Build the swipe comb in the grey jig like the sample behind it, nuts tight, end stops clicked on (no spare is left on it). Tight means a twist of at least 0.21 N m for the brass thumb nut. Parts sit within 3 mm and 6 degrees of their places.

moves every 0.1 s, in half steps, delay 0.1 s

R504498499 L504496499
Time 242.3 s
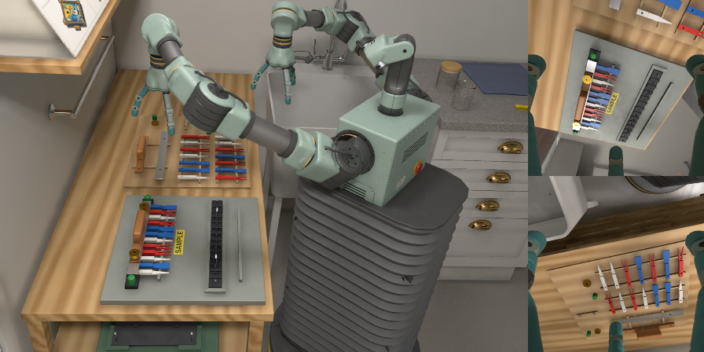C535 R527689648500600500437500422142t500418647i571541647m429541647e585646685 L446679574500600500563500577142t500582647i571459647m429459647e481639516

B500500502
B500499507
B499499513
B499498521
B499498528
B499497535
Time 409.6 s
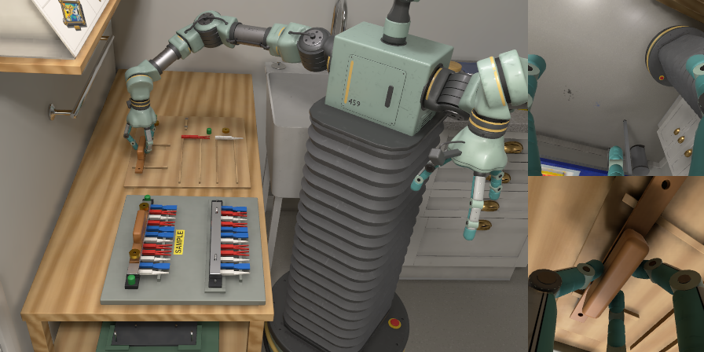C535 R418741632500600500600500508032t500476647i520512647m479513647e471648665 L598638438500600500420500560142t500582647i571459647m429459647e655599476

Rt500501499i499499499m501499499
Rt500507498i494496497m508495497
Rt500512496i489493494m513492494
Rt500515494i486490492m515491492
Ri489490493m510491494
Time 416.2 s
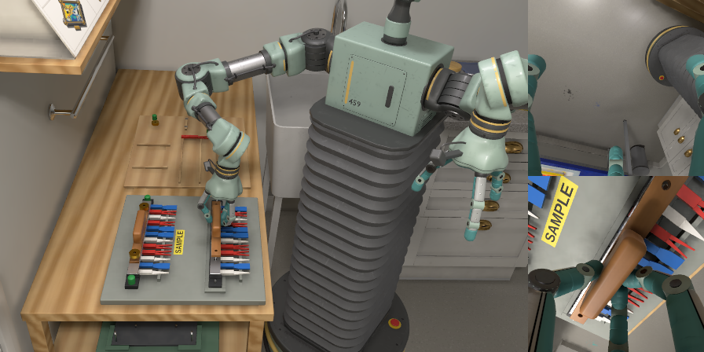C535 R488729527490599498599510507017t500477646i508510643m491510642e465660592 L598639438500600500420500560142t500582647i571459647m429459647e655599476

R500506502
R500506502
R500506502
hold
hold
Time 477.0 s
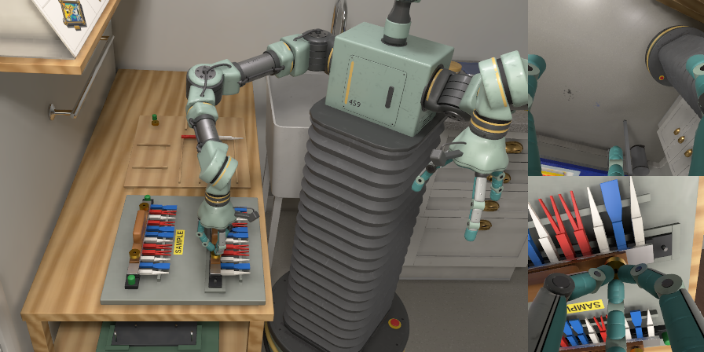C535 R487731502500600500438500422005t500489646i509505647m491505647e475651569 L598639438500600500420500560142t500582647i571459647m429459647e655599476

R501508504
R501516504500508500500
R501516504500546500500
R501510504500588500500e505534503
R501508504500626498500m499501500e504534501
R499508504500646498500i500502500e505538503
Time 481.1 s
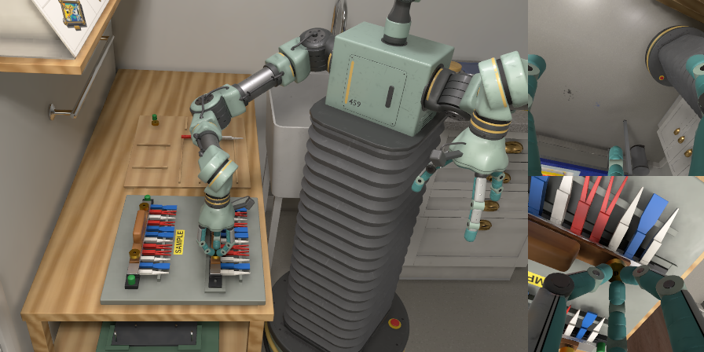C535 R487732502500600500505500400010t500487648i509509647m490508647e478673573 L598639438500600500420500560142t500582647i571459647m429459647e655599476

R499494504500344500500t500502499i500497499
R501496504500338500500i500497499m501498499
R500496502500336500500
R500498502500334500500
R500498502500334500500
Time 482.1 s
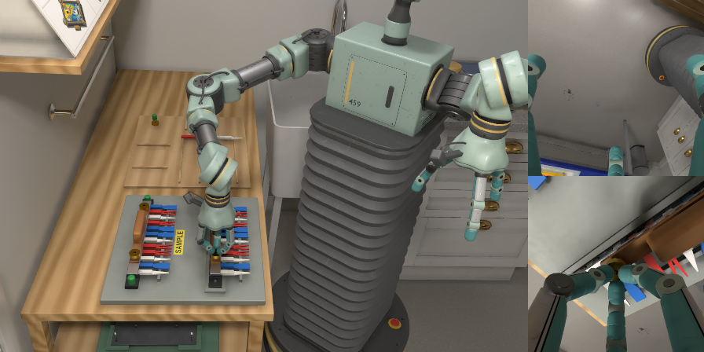C535 R487732503500600500584500555007t500489647i510506647m491506647e475659571 L598639438500600500420500560142t500582647i571459647m429459647e655599476

R498498502500334500500
R498496502500334500500
R501498504500334500500
R501496504500332500500
R501498504500332500500
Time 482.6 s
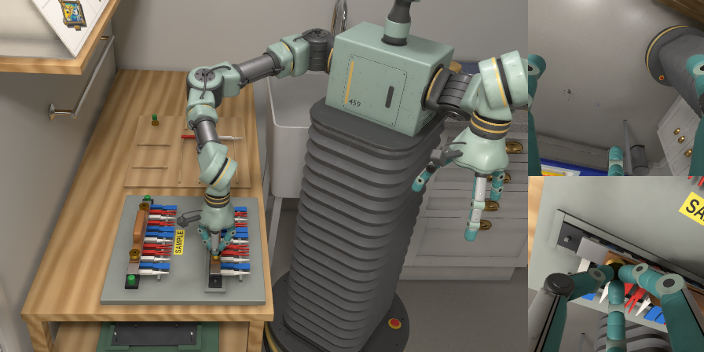C535 R487732503500600500491500600007t500489647i510506647m491506647e475653570 L598639438500600500420500560142t500582647i571459647m429459647e655599476

R500496502500332500500
R500498502500334500500
R500498502500334500500
R501498504500334500500e505490491
R501498504500332500500
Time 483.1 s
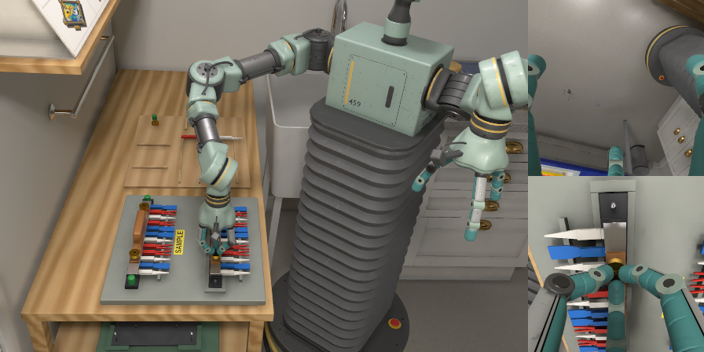C535 R487732502500600500408500538007t500489647i510506647m491506647e475648568 L599639438500600500420500560142t500582647i571459647m429459647e655599476

R501496504500332500500
R499496504500332500500
R499496504500342500500
R500498502500382500500
R500498502500430500500
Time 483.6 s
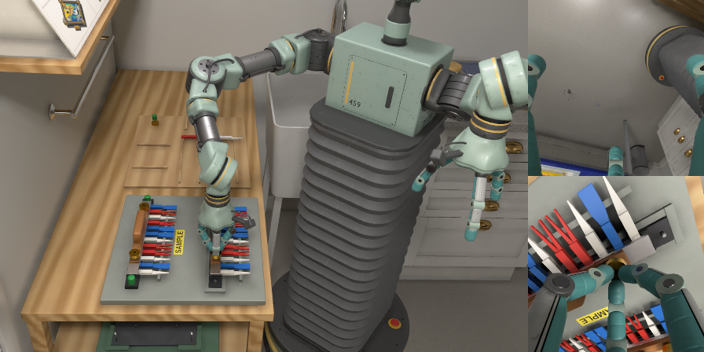C535 R487732503500600500422500437007t500489647i510506647m491506647e475645568 L599639438500600500420500560142t500582647i571459647m429459647e655599476

hold
hold
R501496504500496500500
hold
hold
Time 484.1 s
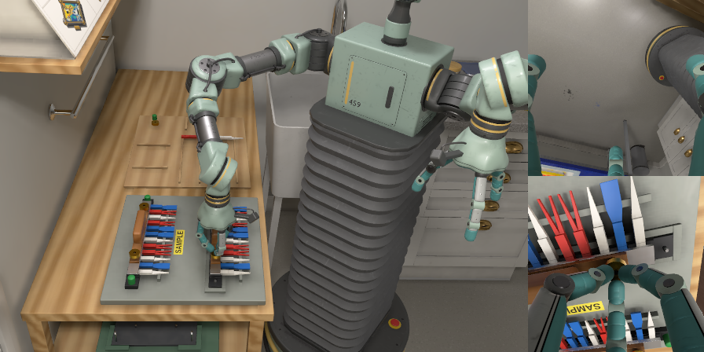C535 R487732503500600500438500422007t500489647i510506647m491506647e475645567 L598639438500600500420500560142t500582647i571459647m429459647e655599476

hold
R498506502
R498512502500508500500
R500512502500546500500
R500508502500590500500
R500506502500626500500
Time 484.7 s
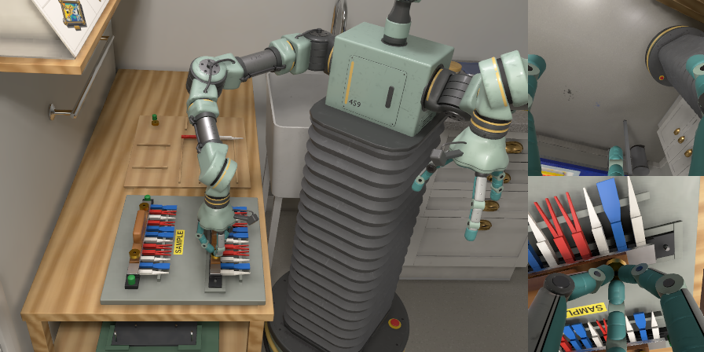C535 R487733503500600500430500428006t500489646i510506646m491506646e476645567 L599639438500600500420500560142t500582647i571459647m429459647e655599476

R500506502500644500500
R500506502500652500500m500499500
R500506502498656500500
R501506504498656500500
R501506504498656500500m500499500
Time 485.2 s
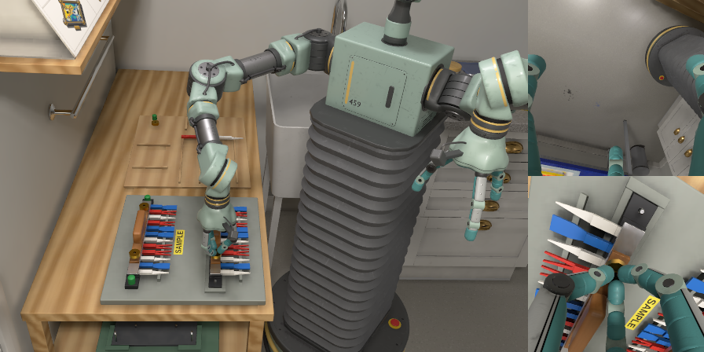C535 R487733503500600500401500512006t500489646i509505646m490506646e475648567 L599639438500600500420500560142t500582647i571459647m429459647e655599476

R500506502500656500500
R500506502500658500500
R500506502500658500500t500500501e503536504
R500506502498658500500
R499506504498656500500t500499501m499498501
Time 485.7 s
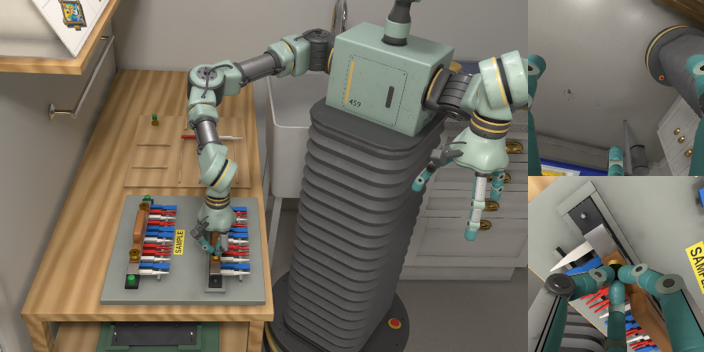C535 R487733502500600500458500591005t500490646i509506646m491506646e475652568 L599639438500600500420500560142t500582647i571459647m429459647e655599476

R499506504500656500500t500498501
R499506504500656500500t500497501
R499506504500656500500i500500501
R499506504500658500500t500497501m498499501
R499506504500658500500
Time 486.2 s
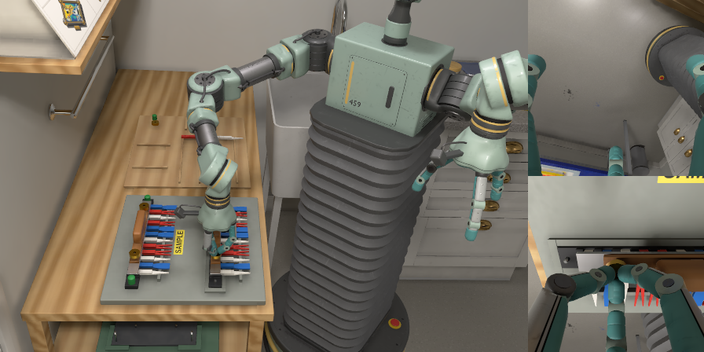C535 R487733502500600500554500584005t500490646i509505646m492505646e475657570 L599639438500600500420500560142t500582647i571459647m429459647e655599476

R499506504500658500500m497499501
R501506504500656500500
R501506504500656500500t500498501
R501508504500656500500
R501508504500656500500m497500501
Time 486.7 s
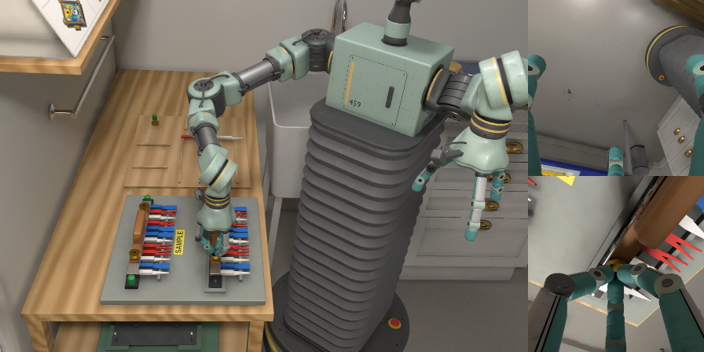C535 R487733502500600500600500499005t500489647i510504647m491505647e475662571 L599639438500600500420500560142t500582647i571459647m429459647e655599476

R501508504500656500500
R501508504500658500500i500502501
R501508504500658500500m497501501e517548503
R501508504500658500500i500503501
R499508504500650500500m497502501
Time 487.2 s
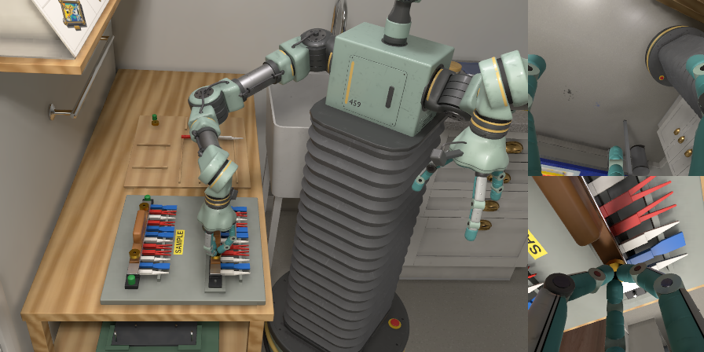C535 R487733502500600500552500415006t500489647i510504647m490504647e477668572 L599639438500600500420500560142t500582647i571459647m429459647e655599476

R499508504500612500500
Rm498502501
R499508504498530500500i500504500
hold
Rm499502501
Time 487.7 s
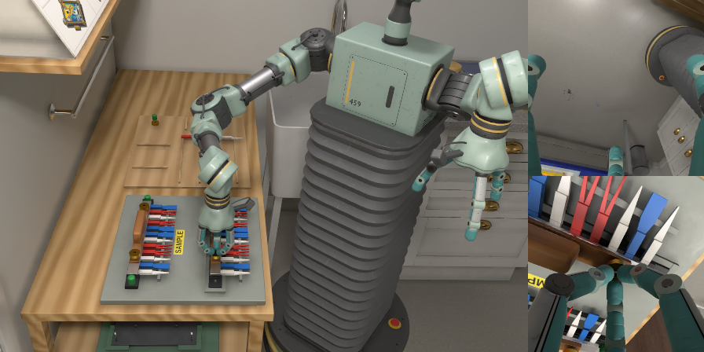C535 R487733502500600500496500400006t500489647i509506647m490505647e478673573 L599639438500600500420500560142t500582647i571459647m429459647e655599476

R500508502500502500500m499502501
Ri501501501
hold
Ri501500501
R501506504m499502501
R501500504
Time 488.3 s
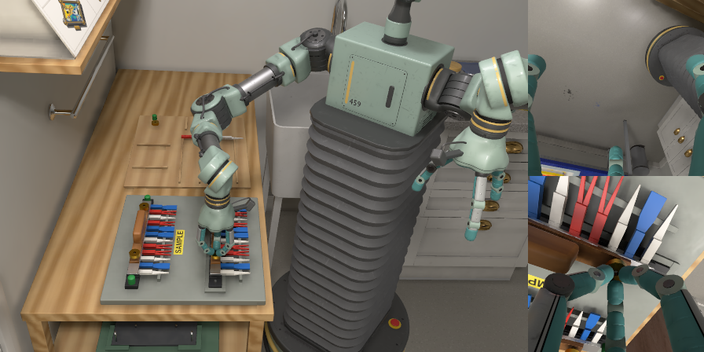C535 R487733502500600500495500400007t500488647i509507647m490505647e479673573 L599639438500600500420500560142t500582647i571459647m429459647e655599476

R501494504500492500500i502500500m500502500
R501492504500452500500i502499500
R501492504500404500500t500499500
R499492504500364500500t500500499i500499500m500499500
R499494504500344500500i499499500
R501496504500338500500t500501500m501499500
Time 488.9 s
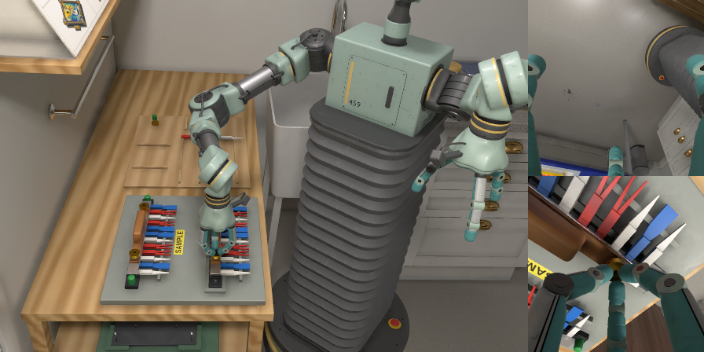C535 R487732502500600500531500405009t500488647i511506647m490507647e477670573 L598639438500600500420500560142t500582647i571459647m429459647e655599476

R501498504500334500500i499500500
R500498502500334500500
R500498502500334500500
R500496502500334500500
R499496504500334500500
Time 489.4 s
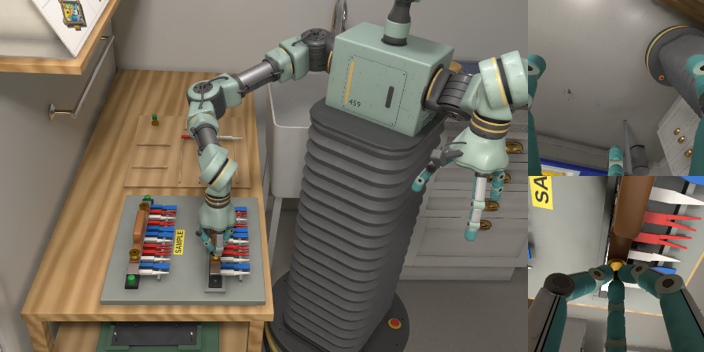C535 R487732502500600500598500482006t500489647i510506647m491506647e475663572 L598639438500600500420500560142t500582647i571459647m429459647e655599476

R499496504500332500500
R499496504500332500500
R500498502500332500500
R500498502500334500500
R500498502500334500500
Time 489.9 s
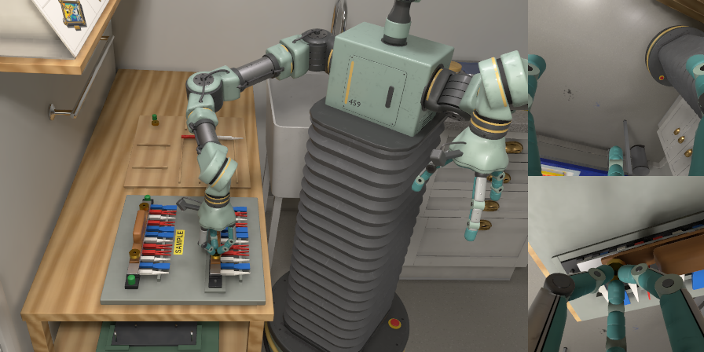C535 R487732503500600500562500579006t500489647i510506647m491506647e475657571 L598639438500600500420500560142t500582647i571459647m429459647e655599476

R501498504500334500500
R501496504500334500500
R501498504500332500500
R500496502500332500500
R500498502500332500500
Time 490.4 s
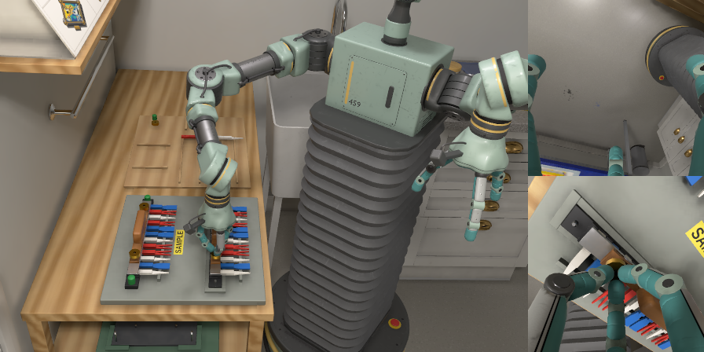C535 R487732503500600500459500591006t500489647i510506647m491506647e475651569 L598639438500600500420500560142t500582647i571459647m429459647e655599476

R500496502500334500500
R499498504500334500500
R499498504500334500500
R501496504500332500500
R501496504500332500500
